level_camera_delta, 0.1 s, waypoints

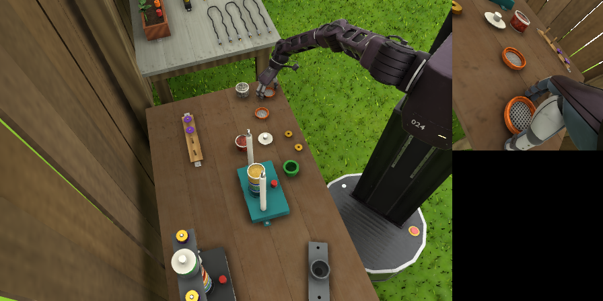R 73 1082 1009, 0 100 0, -81 0 -59, 73, tips 13 -3 104, 20 82 106, 5 82 105, -8 34 56, -18 33 50. Base. Camera 1099, -9 83 55, 99 10 0

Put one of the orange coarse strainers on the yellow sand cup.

R500499501499499500488t500506500i500495500m500493500r500500499l500500500 B500500501
